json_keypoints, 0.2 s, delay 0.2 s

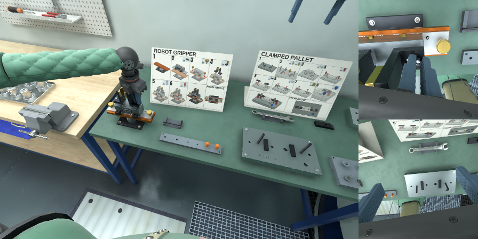R 860 -349 1329, 0 0 -100, 0 -100 0, 110. L 677 289 1015, 0 0 -100, -39 -92 0, 8. Base. Head 8 49. Camera 142 12 1556, 64 10 -76, 15 -99 0
{"right": {"points": [859.9, -349.3, 1448.5, 859.7, -284.4, 1328.5, 859.7, -414.4, 1328.6]}, "left": {"points": [677.8, 289.2, 1135.1, 671.8, 275.9, 1015.2, 683.0, 302.1, 1015.1]}, "base": [0.0, 0.0, 0.000], "head": [0.148, 0.861]}

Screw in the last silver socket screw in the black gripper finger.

{"right": {"points": [859.9, -349.1, 1448.5, 859.8, -284.2, 1328.5, 859.8, -414.2, 1328.6]}, "left": {"points": [678.3, 288.9, 1135.6, 667.9, 285.8, 1015.7, 687.3, 292.1, 1015.6]}, "base": [0.1, 0.0, 0.000], "head": [0.148, 0.860]}
